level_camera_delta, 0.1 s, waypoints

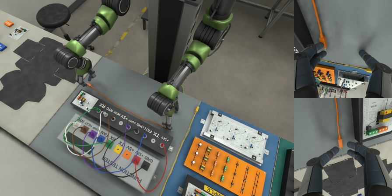R -347 748 452, -20 97 -12, -57 -21 -80, 20, tips 0 -19 146, 12 18 147, -12 18 146. L 124 774 239, 22 95 -24, 46 12 88, 85, tips 0 50 145, 12 -55 146, -12 -50 146. Base. Camera 796, -1 91 42, 100 1 0

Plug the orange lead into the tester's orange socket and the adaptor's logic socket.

R500499500500500500501t500500500i500500500m500500500 L504502507499500501490t500491500i500497500m500508500 B500500500
